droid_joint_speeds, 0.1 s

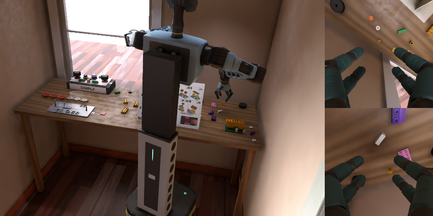R joints 56 48 -87 101 50 -67 -22, 474 -197 926, 23 -2 -97, 12 99 1, 46, tips 18 -31 131, 19 31 131, -19 31 131, -19 -31 131. L joints 65 49 -62 110 77 -103 18, 449 200 1123, 0 1 -100, -79 61 0, 47, tips 19 31 131, 19 -32 131, -19 -31 131, -19 31 131. Torso joints 866. Base. Camera -1383 -671 1904, 77 39 -50, 48 -88 5

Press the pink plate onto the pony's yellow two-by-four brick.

[0.01, -0.59, -0.09, -0.82, 0.07, 0.53, -0.99, 0.58, 0.000, 0.000, 0.000, 0.000, 0.000, 0.000, 0.000, 0.000, 0.000, 0.000, 0.000, 0.000, 0.00, 0.00, 0.00, 0.00, 0.00, 0.00, 0.00, 0.58, 0.000, 0.000, 0.000, 0.000, 0.000, 0.000, 0.000, 0.000, 0.000, 0.000, 0.000, 0.000, 0.000, 0.000, 0.000, 0.00]
